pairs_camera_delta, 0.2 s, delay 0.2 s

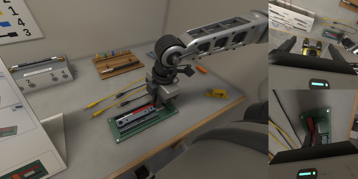R 84 49 430, 0 68 73, 45 65 -61, 11. L -209 -116 81, 0 68 73, 86 -37 34, 110. Base. Head -30 47. Camera 374, 0 -68 -73

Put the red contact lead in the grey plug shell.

R: position x=+0 y=+0 z=+0 grip=+12 | L: position x=+0 y=+0 z=+0 | head pan=+0.0 tilt=-0.1
